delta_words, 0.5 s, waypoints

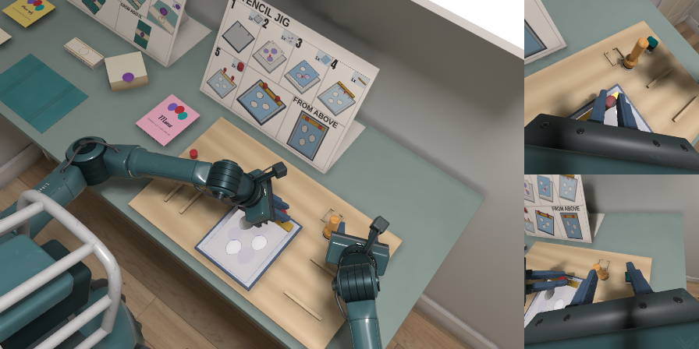R 232 994 460, 18 64 75, 97 1 -24, 52. L 89 1076 545, 61 79 6, 9 0 -100, 19. Base. Camera 1151, 3 86 51, 100 -4 0

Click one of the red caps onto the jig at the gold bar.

R right 0 tipaway 0 L right 3 down 6 near 2 tipaway 0 close 9 B500500500
